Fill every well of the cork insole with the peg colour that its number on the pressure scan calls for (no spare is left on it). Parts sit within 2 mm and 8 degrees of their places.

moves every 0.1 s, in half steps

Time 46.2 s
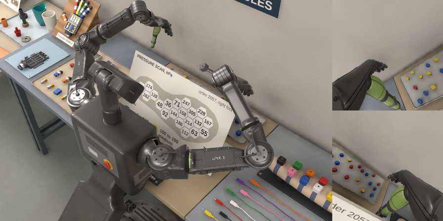C545 R555784544500600501568500574096t515488623i521606624m504606625r487607622l472604602e564768460 L482778637500600500433500426096t515512623i521394624m504394625r487393622l472396602e401771618

R499498499 L499498499
R499494499 L499494499
R499486499e500488500 L499486499e500488500
R499472499e500474500 L499472499e500474500
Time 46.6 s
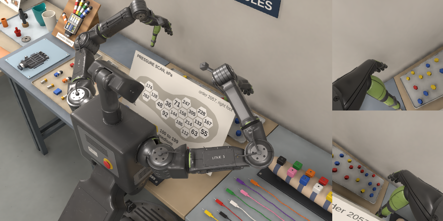C545 R555783544500600500568500574096t515488623i521606624m504606625r487607622l472604602e564767460 L482777637500600500433500426096t515512623i521394624m504394625r487393622l472396602e401770618

R499462499e500464500 L499460499e500464500
R499452499e500458503 L499452499e503458500
R499450499e500456503 L499448499e503456500
R497452497e500456503 L497452497e503456500
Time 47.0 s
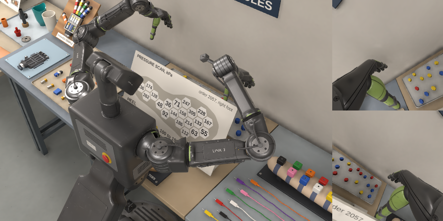C545 R555773544500600501568500574096t515488623i521606624m504606625r487607622l472604602e564758461 L482767637500600500433500426096t515512623i521394624m504394625r487393622l472396602e401761618

R497454497e500458500 L497456497e500458500
R497456497e500460500 L499456499e500460500
R499460499e500462500 L499460499e500462500
R499460499e500462500 L499458499e501462501
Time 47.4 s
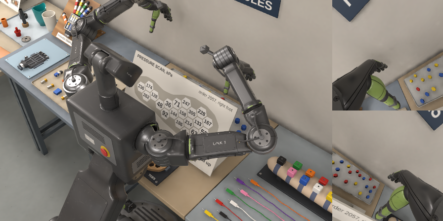C545 R555763544500600500568500574096t515488623i521606624m504606625r487607622l472604602e564749461 L482757637500600500433500426096t515512623i521394624m504394625r487393622l472396602e401752618

R499458499e500460500 L499458499e500460500
R499460499e500462500 L500460497e500462500
R499462499e500464500 L497462497e500464500
R499464499e500466500 L497464497e500466500
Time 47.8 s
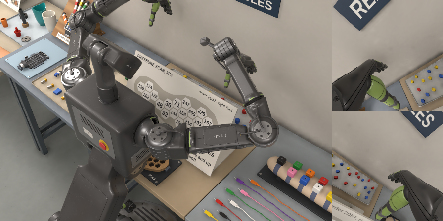C545 R555755544500600501568500574096t515488623i521606624m504606625r487607622l472604602e564741461 L482749637500600500433500426096t515512623i521394624m504394625r487393622l472396602e401743618

R499464499e501468501 L499464499e501466501
R500460497e501464501 L499460499e501462501
R499456499e500458500 L499456499e500458500
R497460497e500460500 L499460499e500462500
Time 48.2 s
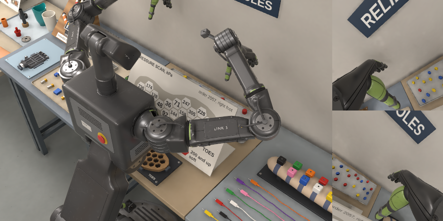C545 R555746544500600501568500574096t515488623i521606624m504606625r487607622l472604602e564732461 L482740637500600500433500426096t515512623i521394624m504394625r487393622l472396602e401735618

R497470497e501466499 L497470497e499468501
R499482499e500478497 L497480497e497478503
R499494499
hold
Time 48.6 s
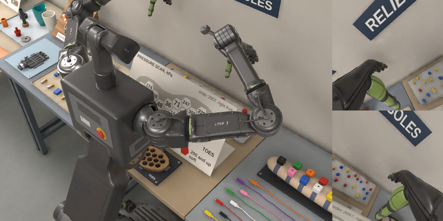C545 R555744544500600500568500574096t515488623i521606624m504606625r487607622l472604602e564727460 L482738637500600500433500426096t515512623i521394624m504394625r487393622l472396602e401730618

hold
hold
hold
B496500503
B485501514
